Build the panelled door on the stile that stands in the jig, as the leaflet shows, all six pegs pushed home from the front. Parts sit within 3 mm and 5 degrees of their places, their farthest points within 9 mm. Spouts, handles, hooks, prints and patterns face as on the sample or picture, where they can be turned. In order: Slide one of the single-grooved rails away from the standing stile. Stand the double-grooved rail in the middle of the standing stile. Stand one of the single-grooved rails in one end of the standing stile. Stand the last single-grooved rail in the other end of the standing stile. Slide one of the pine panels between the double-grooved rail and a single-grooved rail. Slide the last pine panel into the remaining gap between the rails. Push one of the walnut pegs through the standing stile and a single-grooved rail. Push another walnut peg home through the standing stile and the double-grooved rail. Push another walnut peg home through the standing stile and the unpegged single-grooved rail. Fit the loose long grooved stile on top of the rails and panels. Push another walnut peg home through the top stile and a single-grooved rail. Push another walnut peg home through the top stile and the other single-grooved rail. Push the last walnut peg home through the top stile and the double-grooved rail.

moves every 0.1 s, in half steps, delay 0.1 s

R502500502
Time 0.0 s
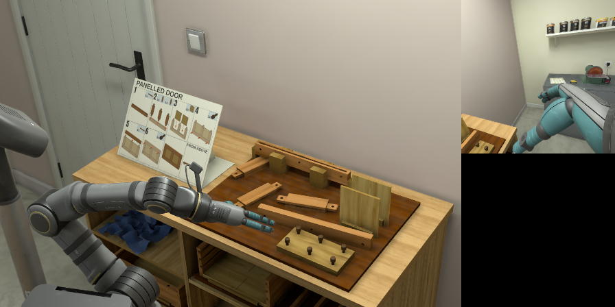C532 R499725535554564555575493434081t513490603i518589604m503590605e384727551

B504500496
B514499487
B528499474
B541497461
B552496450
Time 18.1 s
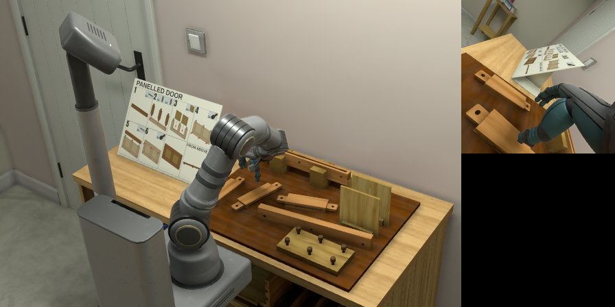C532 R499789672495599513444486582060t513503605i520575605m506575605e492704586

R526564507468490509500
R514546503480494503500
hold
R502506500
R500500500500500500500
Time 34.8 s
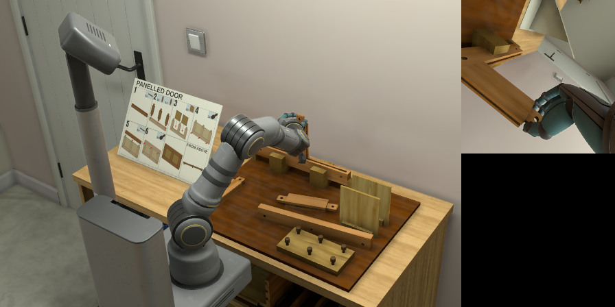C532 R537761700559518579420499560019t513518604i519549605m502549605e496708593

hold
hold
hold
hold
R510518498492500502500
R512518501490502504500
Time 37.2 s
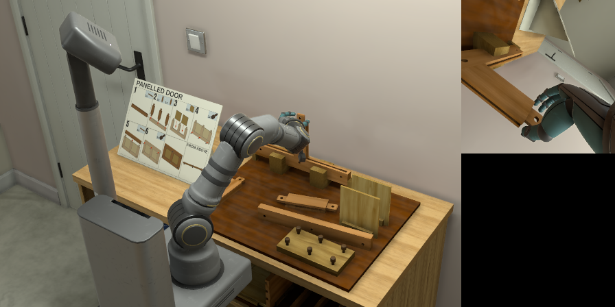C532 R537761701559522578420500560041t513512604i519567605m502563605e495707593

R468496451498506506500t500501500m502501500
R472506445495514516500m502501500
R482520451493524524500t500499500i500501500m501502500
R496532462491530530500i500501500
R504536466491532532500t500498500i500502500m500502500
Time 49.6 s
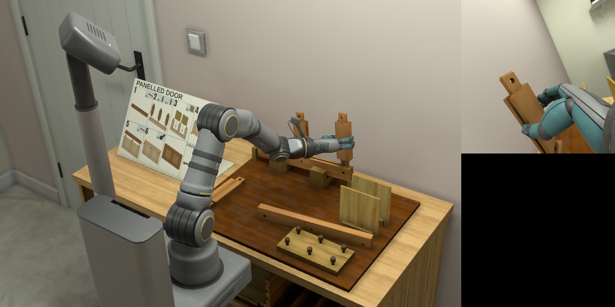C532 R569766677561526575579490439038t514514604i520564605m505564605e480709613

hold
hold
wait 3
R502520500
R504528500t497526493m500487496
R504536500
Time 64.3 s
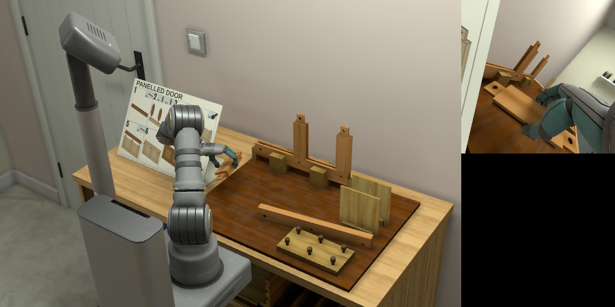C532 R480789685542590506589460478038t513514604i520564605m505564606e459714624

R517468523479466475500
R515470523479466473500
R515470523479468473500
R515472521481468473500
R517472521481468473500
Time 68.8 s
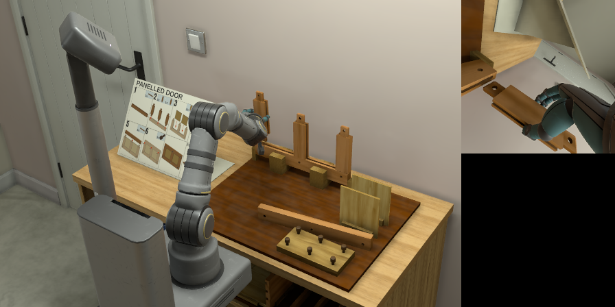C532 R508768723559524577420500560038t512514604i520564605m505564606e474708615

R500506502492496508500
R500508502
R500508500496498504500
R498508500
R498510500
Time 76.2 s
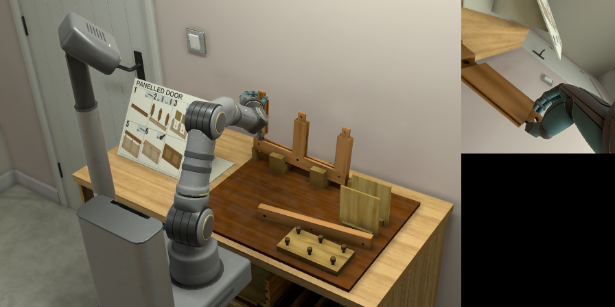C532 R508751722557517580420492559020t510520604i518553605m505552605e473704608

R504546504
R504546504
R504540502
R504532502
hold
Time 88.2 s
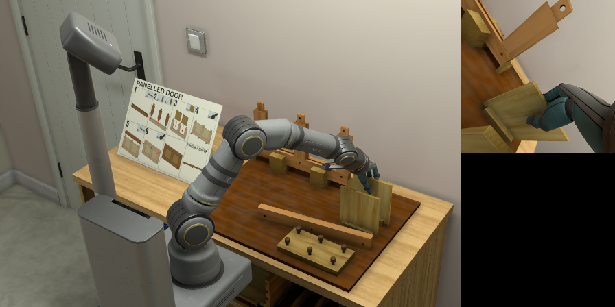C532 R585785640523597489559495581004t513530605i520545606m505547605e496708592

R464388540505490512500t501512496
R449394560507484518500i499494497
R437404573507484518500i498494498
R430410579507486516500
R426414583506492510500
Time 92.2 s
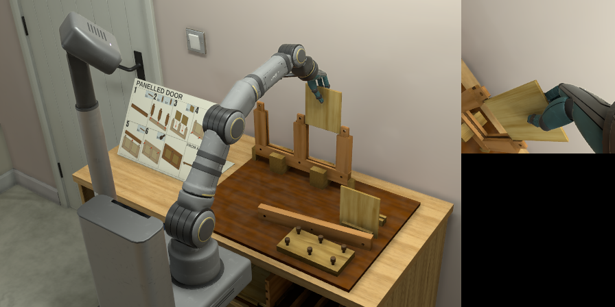C532 R555737690524596490557494582002t513532604i520546605m506546605e484709611

R500508500
R500508498
hold
hold
hold
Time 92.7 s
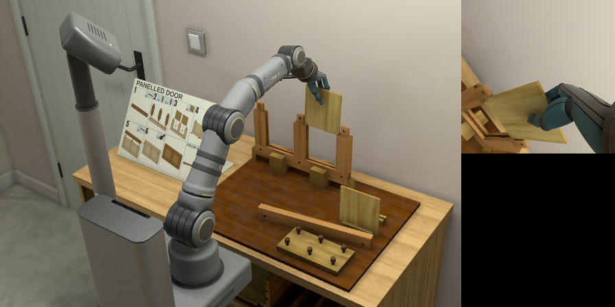C532 R555738689524596489557495582002t513532604i520546605m506545605e484709611

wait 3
R500496502498498498500
R500494504494498498500
R500492504492496496500
R500492502492498496500
hold
R500496500
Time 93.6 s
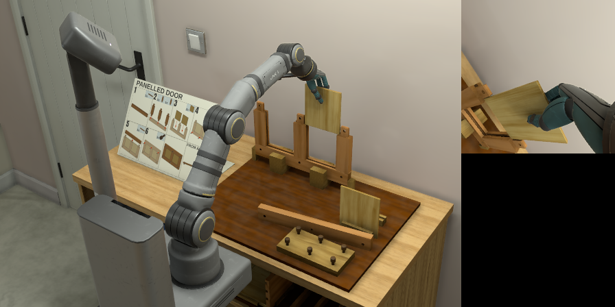C532 R554737690526595486555497583002t513532604i520546605m506545605e484710612

hold
hold
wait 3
R500500498502498500500
R500502498504498502500
R502506496
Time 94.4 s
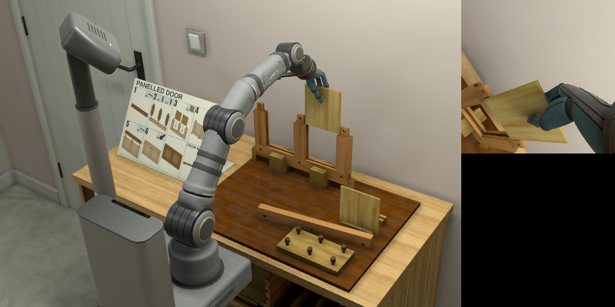C532 R554737690527595486555497583002t513532604i520546605m506545605e484710612

R502510498
R502508498502500500500t500511496i500496499
hold
hold
hold
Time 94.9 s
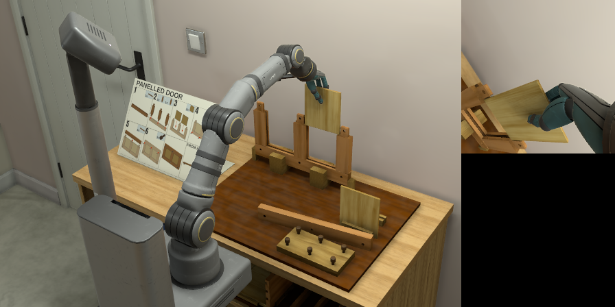C532 R554738690527596488555495584001t513532604i521546605m506545605e483709611

hold
hold
hold
R504504500500500500500
R504502500502500500500
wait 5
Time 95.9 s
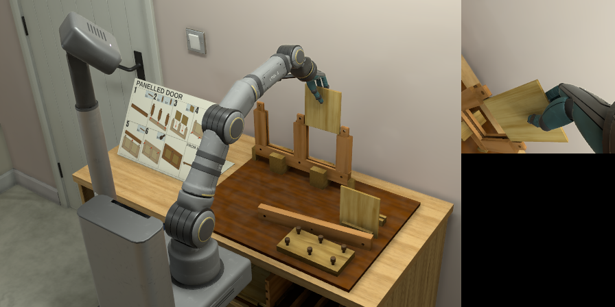C532 R554738690527596489555494584002t513532604i521546606m506545605e483709611

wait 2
R502502496502500500500
R502502496504500498500
R502506494
R502510496
R502512498
hold
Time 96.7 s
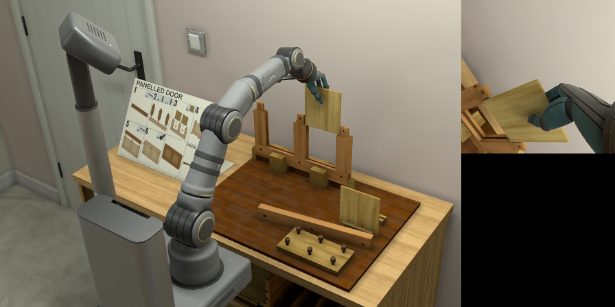C532 R554738689528596491554492584001t513532604i521546606m506545605e482707609

hold
hold
Rt502511497m499494497
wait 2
R504508500502500502500
R502506500
R502506498502500500500
hold
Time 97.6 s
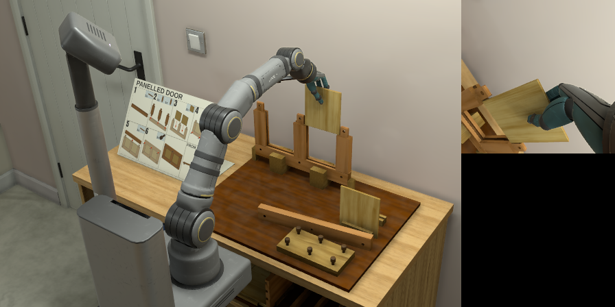C532 R554738690528596492554491583001t513532605i521546606m505546605e482707609

R502506500
R504506500i498495498
hold
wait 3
R502508500502500500500
R502510500
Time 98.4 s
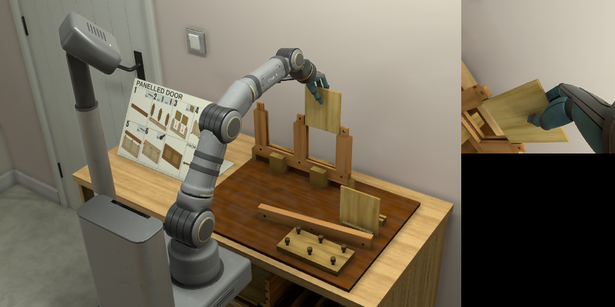C532 R554738689528596493554490583001t513532605i520546605m505546605e482707608

R502514500
hold
R504514500
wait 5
R504510500502500502500
R502508500
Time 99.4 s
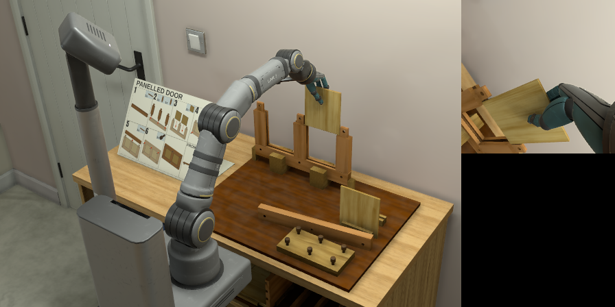C532 R554738689529596494554489583001t513532605i520546605m505546605e481706608

R502508500502500500500
hold
hold
hold
hold
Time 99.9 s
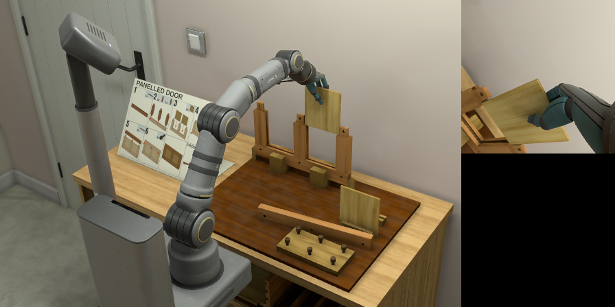C532 R554738689529596496554487583001t513532605i520546605m505546605e481706607

hold
hold
R504510500502500502500
hold
R502514500
R502518500500500500500
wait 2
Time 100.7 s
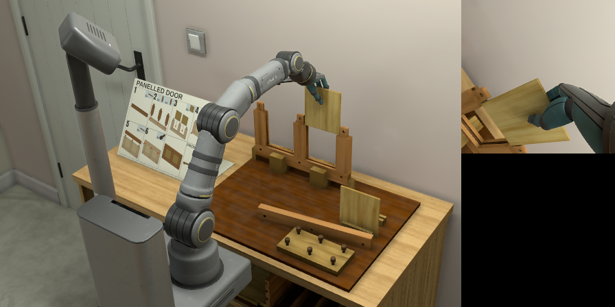C532 R554738689529596497554486583001t512532605i520546605m505546605e481705607

R504516502
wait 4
R502514502500500502500
R502512500502500500500
hold
hold
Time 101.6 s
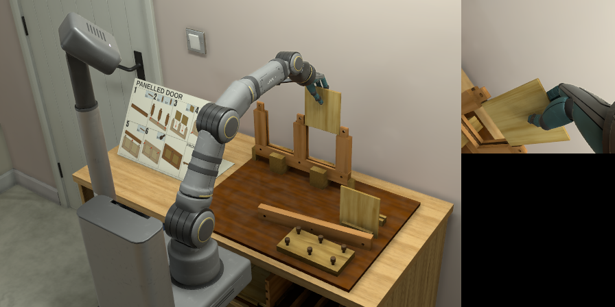C532 R554738689529596498554485583001t512533605i520546605m505546605e480705606

hold
R504512502
hold
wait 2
R502512500502500502500
R502514500502500500500
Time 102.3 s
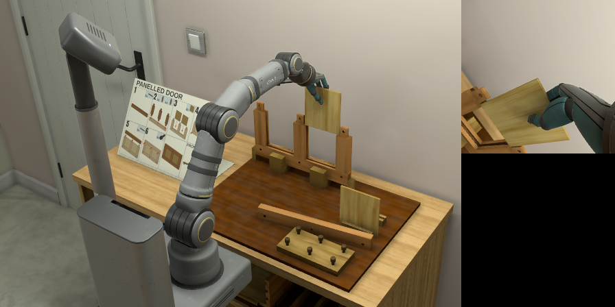C532 R554738689530595499554484583001t512532605i520546605m505546605e480705606

R502516500
R502520502
R502520502
R502520502
hold
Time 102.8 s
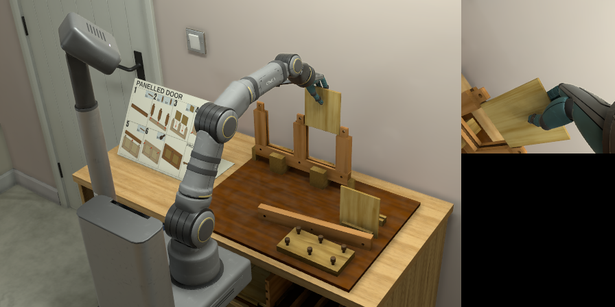C532 R554738689531595500554483583001t512533604i520547605m505546605e480704605

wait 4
R502516502502500502500
hold
R502514502
hold
hold
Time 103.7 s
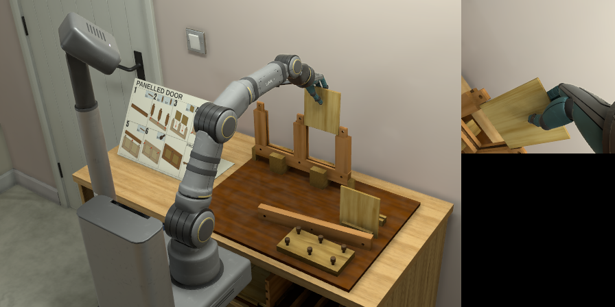C532 R554738689531595502554481582001t512533604i520547606m505546605e479704605

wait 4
R502506500i499493497
R502496500500500500500
R500494498502502498500
R500496498506502496500
hold
hold
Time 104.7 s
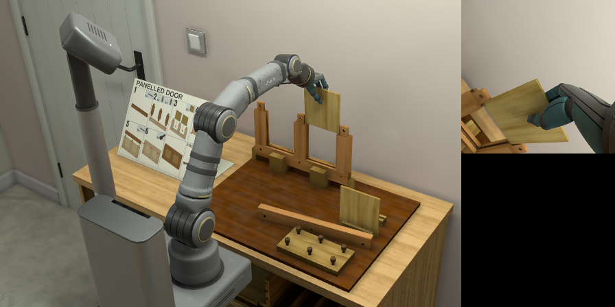C532 R554737689531595502554480582002t513532605i520546605m505546605e478703604

hold
Ri499495499m500495498
hold
hold
hold
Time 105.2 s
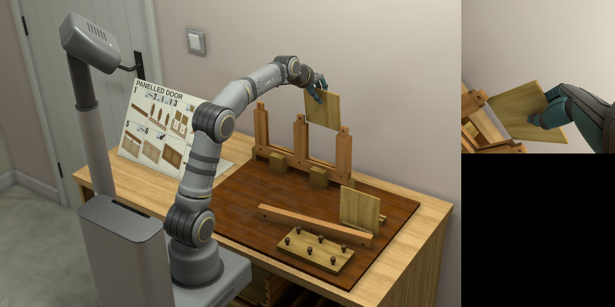C532 R553737689532595504554479581002t514532605i520546606m505546605e478703603

R502478500
R502456500
R500434504
R492430508498500500500
R469444521496500502500
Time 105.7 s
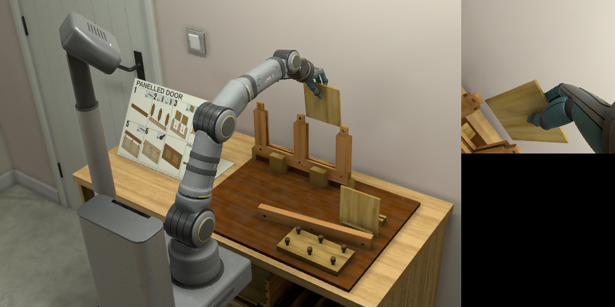C532 R553731689532595504554479581002t514532605i520546606m505546606e479703604

R444466536492502504500
R424484549490502504500
R414496552488502505500
R409500554488500505500
R412502552488500505500
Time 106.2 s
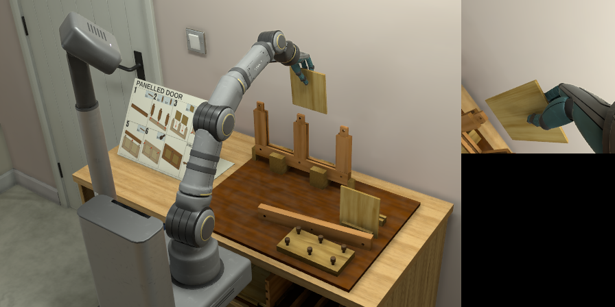C532 R542724697530595498555484582002t514532605i520546606m505546606e477706610

R416506552490500506500
R422512549490500504500
R438528537492500504500
R455542526
R477550513498500502500
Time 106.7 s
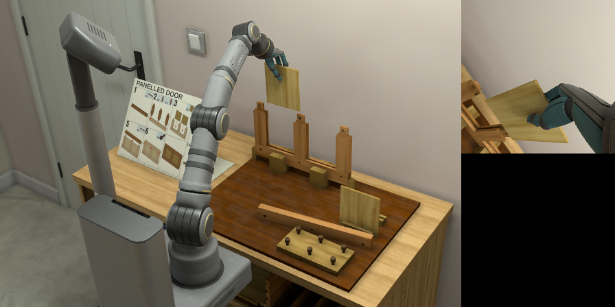C532 R524726707527596490556493583002t514532605i520546606m505546606e474713621

R492548504
R500534500
hold
hold
hold
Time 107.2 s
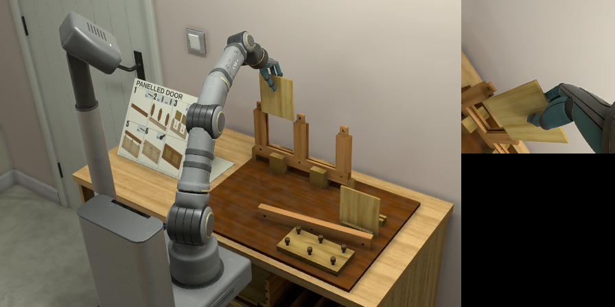C532 R521735709526596489556494583002t514532605i520546606m505546606e472711619

hold
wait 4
R508502506500500502500
R513506513502498502500
R517510519
R517510517
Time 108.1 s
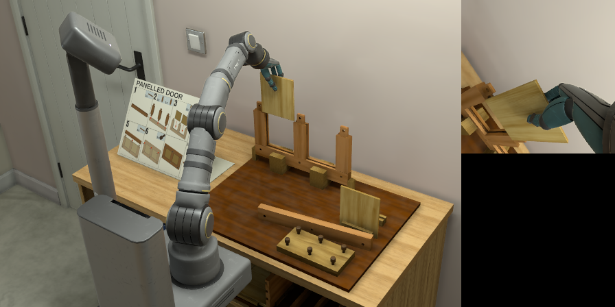C532 R522735710525596490555494583002t514532605i520546606m505546606e472712620

R511506513t500511496i498494497
hold
hold
hold
hold
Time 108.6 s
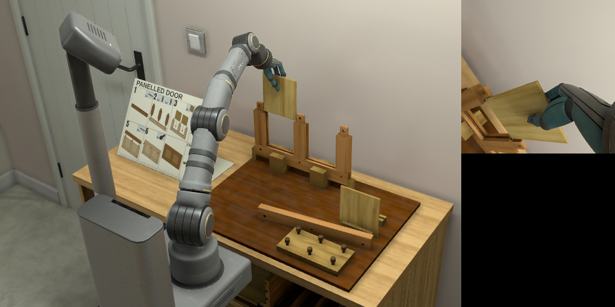C532 R523737713525596490555494583002t513532605i520546605m505546606e474715623

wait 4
R500498498498502498500
R498498498496504496500
R498498498496504496500
hold
hold
hold
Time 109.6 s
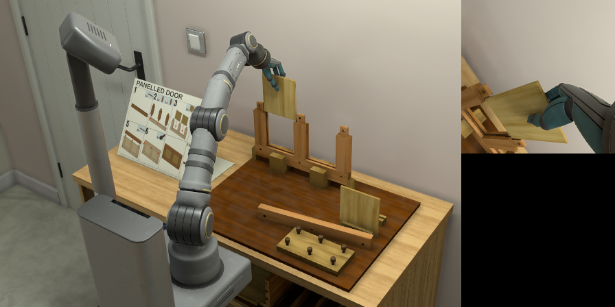C532 R523737712527596488556494582002t513532605i520546605m505546606e474716624

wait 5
R502502500
R502504500
R502506500
R500506500
R500506500
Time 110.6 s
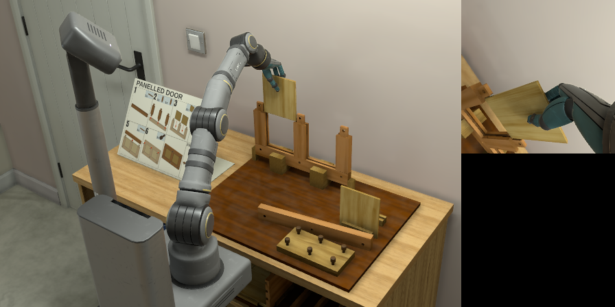C532 R523737713527595488557495582002t513532605i520546605m505546606e473716624

R500508498
R502506498
Ri500495499m499494497
hold
hold
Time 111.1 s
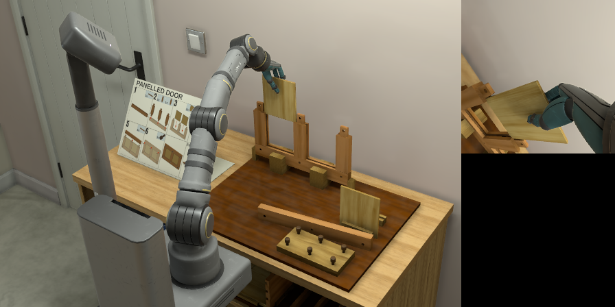C532 R523739713527595488557494582002t513532605i520546606m505546606e473715623

hold
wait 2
R504514500498500502500
R506530502496500506500
R506552502
R504562500
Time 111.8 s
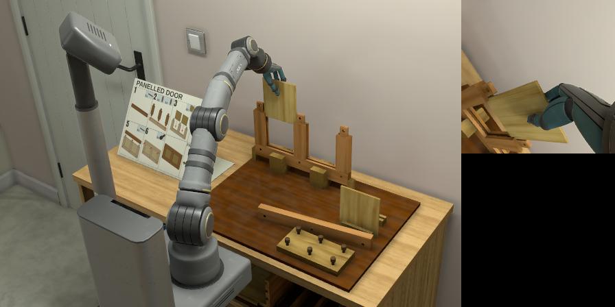C532 R523742713525596486557497582002t513532605i521546606m505546605e474716624

R502568498
R502570498
R502572498
R502572500
R500568498
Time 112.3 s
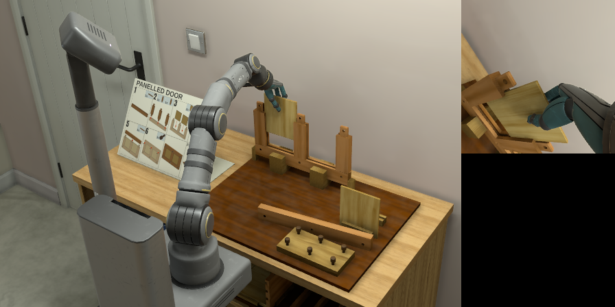C532 R524757713525596486557497582002t513532605i521546606m505546605e473714623

R500562498
R502550498
R502538498
R502528498
R502522498
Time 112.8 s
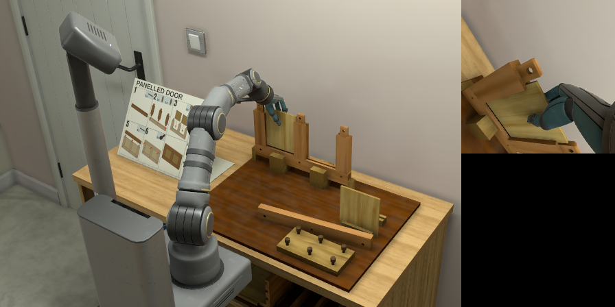C532 R524769713525596486557497582002t513532605i521546606m505546605e472715623

R502514498
hold
Ri498494497m500495497
hold
hold
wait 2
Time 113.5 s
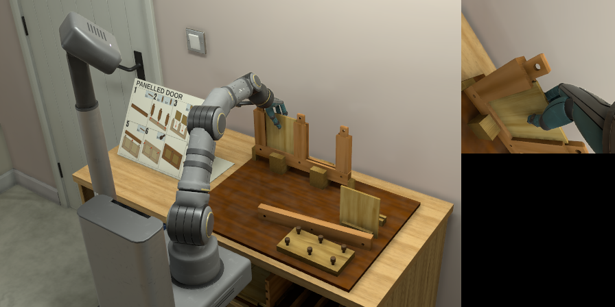C532 R524771713525596486557497582003t513531605i520546605m505546605e472715624

Rt500506498i499497499m500497499
Rt500499500i500499500m500499500
Ri500501500m500501500
Rt500499500i500502500m500502500
Rt500499500i500503500m500503500
Rt500497500i500503500m500503500
Rt500493500i500507500m500508500
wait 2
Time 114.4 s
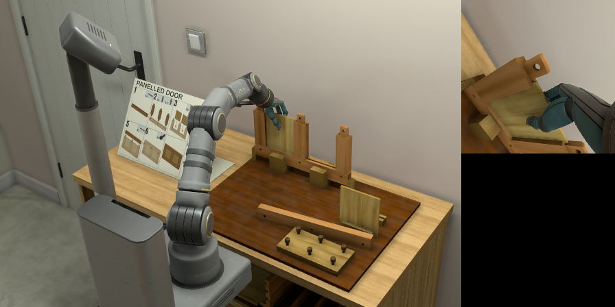C532 R524771713525596486557497582011t513527605i520551605m505550605e472715624

hold
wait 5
R500498500
R500496500
R500492500
R502478498
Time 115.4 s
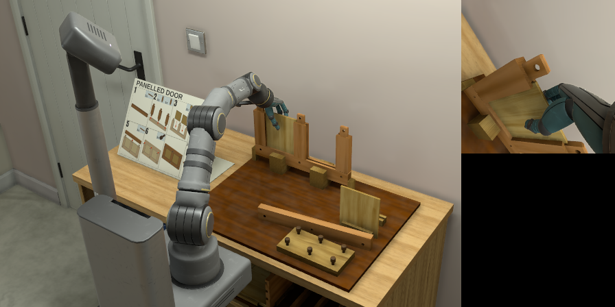C532 R524771713525596486557497582020t513523605i520555605m505556605e472715624

R502456498
R504426496
R506400496502498502500
R525394481504494506500
R554408460505490514500
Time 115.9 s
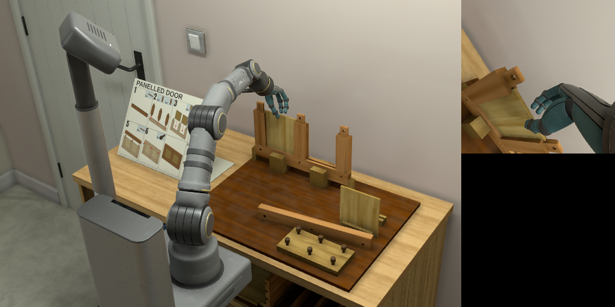C532 R524758713524596487556497583020t513523605i520555605m505556605e472714622

R583436440507488520500
R599460426507486522500
R606478423505488518500
R608488421503494512500
R608496423500502504500
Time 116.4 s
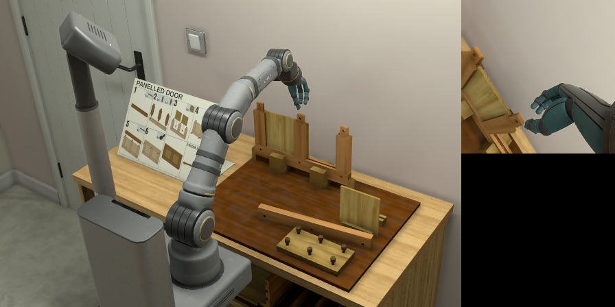C532 R542746700512599492549501587020t513523605i520555605m505556605e482711615

R608502423496508496500
R606508423493514488500
R604514425489518481500
R585526436489518481500
R556544458491514484500
